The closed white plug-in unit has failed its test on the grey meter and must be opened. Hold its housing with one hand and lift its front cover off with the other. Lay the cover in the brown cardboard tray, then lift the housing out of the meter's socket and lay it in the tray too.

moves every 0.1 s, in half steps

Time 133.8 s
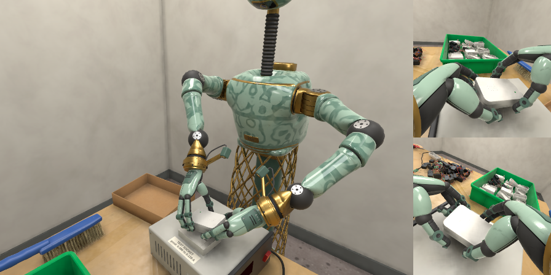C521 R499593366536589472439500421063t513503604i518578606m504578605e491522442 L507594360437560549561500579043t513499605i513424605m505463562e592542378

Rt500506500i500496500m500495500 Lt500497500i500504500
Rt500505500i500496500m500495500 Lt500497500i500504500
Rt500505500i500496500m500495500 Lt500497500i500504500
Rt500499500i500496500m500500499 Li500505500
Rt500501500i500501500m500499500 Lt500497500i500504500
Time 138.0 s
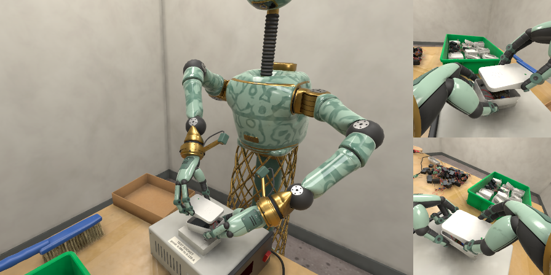C521 R497584367536589472439499421049t516510605i520571606m504571605e492514444 L507595359437560548561500579027t514486604i512430605m505462553e592542378

hold
R494500519
R479498536
R461498554500502500500t502547480
R450498570500506500500
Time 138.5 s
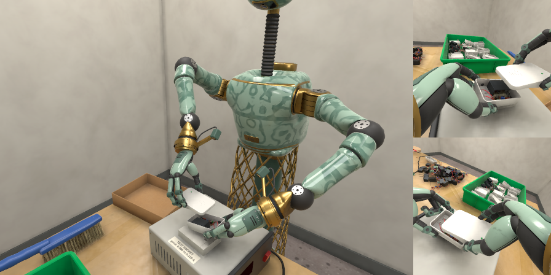C521 R491583375535589471438499422049t515510605i520571606m504572605e484513449 L507594359437560548561500579027t512486604i514430605m505462553e592542378

R444498579499510498500
R441500582497512500500
R438504581497512500500
R437510582497512500500
R438514581497514500500
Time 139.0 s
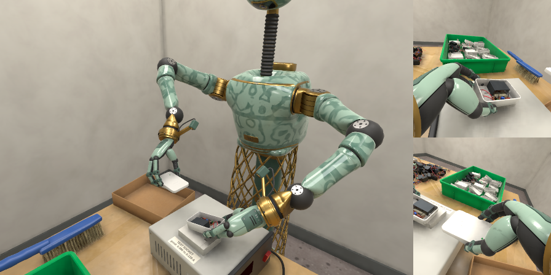C521 R474584396532588464429497429049t514510605i520571606m504572605e466514471 L507594360437560549561500579027t511486604i514430605m505462553e592542378

R440518580497514500500
R439524578498512501500
R440530577500512500500e478538574 Lt507455480
R442538573499514498500e484546572
R444546569497514500500e491548562
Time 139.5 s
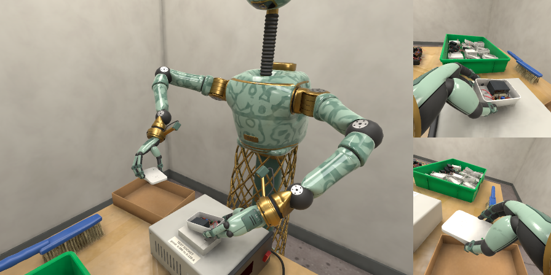C521 R457592416528586458421495439049t514510605i520571606m504572605e459524494 L507594360437560549561500579027t512486604i514430605m505462553e592542378

R451556564497512500500
R456566558497512500500
R463570548498510501500
R474572535
R485570524
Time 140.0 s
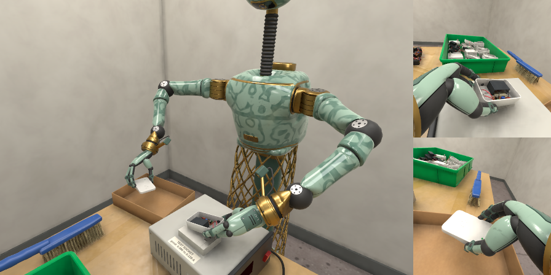C521 R446611429524585454416494445049t514510605i520571606m504572605e459539504 L507594360437561548561500579027t512486604i514430605m505462553e592542378

R492564516
R497556510
R501548504
R501536502
R501526502
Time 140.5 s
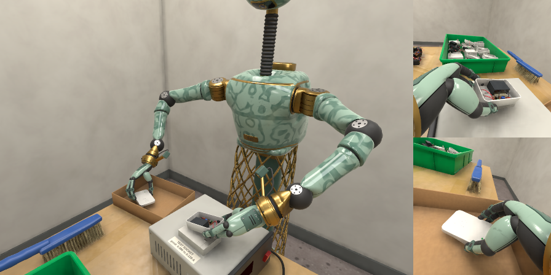C521 R444624431524585454416494446049t514510605i520571606m504572605e460550502 L507594360437561548561500579027t512486604i514430605m505462553e592542378

R502516503
R503506500
Ri496466490m501481496
hold
Lt507455480i506549478
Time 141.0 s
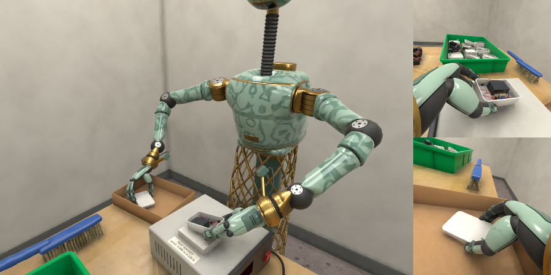C521 R444625431523585454416494446049t514510605i517571605m504572605e460551502 L507594360437561548561500579027t512486604i514430605m505462553e592543378

Rt501527495i499482498m501490499
Rt499500500i503500500m500500501
Rt500499500i503501500m500502500
Rt500498499i502503500m500503500
Rt500498499i501504500m500505500
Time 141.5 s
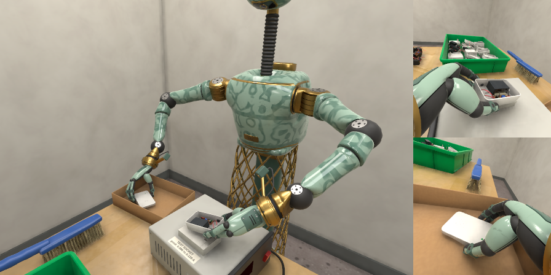C521 R444625431524585454416494446054t514506604i520573606m505572604e460551502 L507595360437561548561500579027t515486604i512430605m505462553e592543378

Rt500492499i500508500m499509501
R503502500i499505500m499511501
Rt499495500i498501500m498511501
Rt499501500i498496499m498510500
Rt499503501i499496500
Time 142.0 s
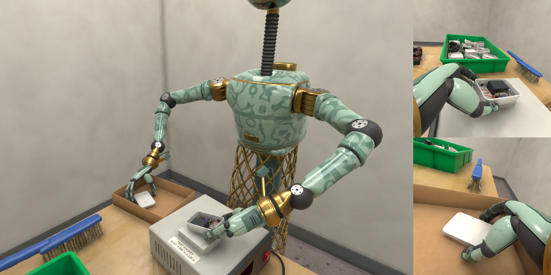C521 R445625431524585454416494446066t513500604i518576605m504582605e460551502 L507595360437561548561500579027t516486604i512430605m505462553e592543378

Rt499504501i500498500m498499501 Lt503455479
Rm499495500
hold
R501494504t499494500i500508500m499500500
R499478508t499493500
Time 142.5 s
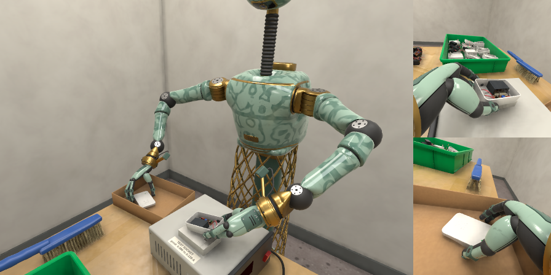C521 R444624431524586454416494446068t513499605i518579606m503581605e460551502 L507595360437561548561500579027t515486604i512430605m505462553e592543378

R497454512500502500500t500494500
R495434516m500501500
R492424519503508500500t500501500 L504496502
R490420520504516499500 L504490502t502456480
R488420517505522496500e509454528 L502484503e496496498
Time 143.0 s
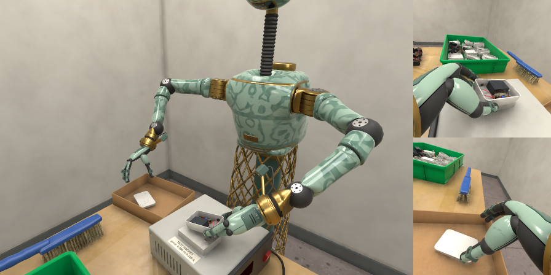C521 R441605435520586454412496454074t513496605i518583606m503583605e460537509 L507593360437561548561500579027t514486604i512430605m505462553e592542378

R484420515505522496500e511464524 L502480503e495484496
R482426513506520498500e510468517 L504476502
R480436510504518499500 L501472502
R483448508503514498500 L501472502
R488460507502510499500 L501474502
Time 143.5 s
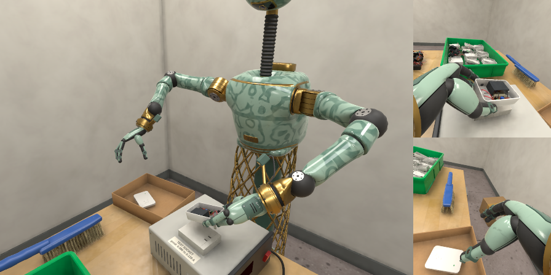C521 R436589438515588455405500469074t513496605i518583605m503583605e463530516 L507586360437561548561500579027t512486604i512430605m505462553e593536378

R491472504 L503482500
R497486502500502500500 L504490502
hold
hold
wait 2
R504496505 L503500500
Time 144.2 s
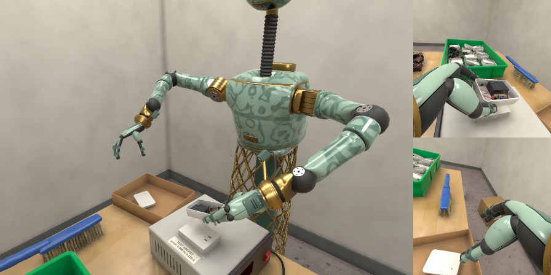C521 R434586438514588455405500470074t513496605i518583605m503583605e463529516 L507584360437561548561500579027t512486604i512430605m505462553e593534378

R505496506 L504500499
hold
Lt506456480
hold
hold
L492498523
